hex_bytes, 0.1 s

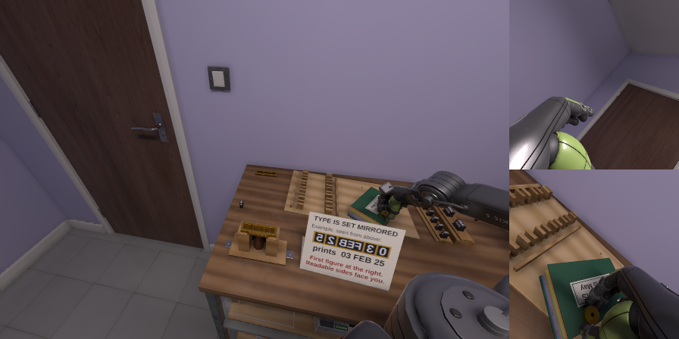R 421 500 450, 1 100 0, 15 0 99, 21, tips 15 28 125, 23 64 126, 6 64 126, -10 40 66, -21 39 59. L -492 80 -24, 14 -12 98, 92 38 -8, 96, tips 15 12 123, 21 -106 124, 4 -106 125, -13 -107 122, -28 -104 102. Base. Head -33 36. Camera 574, 0 59 81, 100 0 0

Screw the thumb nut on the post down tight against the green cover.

800800800800802850D3280883D7E78007EC7FA8007F17F6800800800800800800800800800800800800000800800800800800800800800800800800800800800800800800800800800
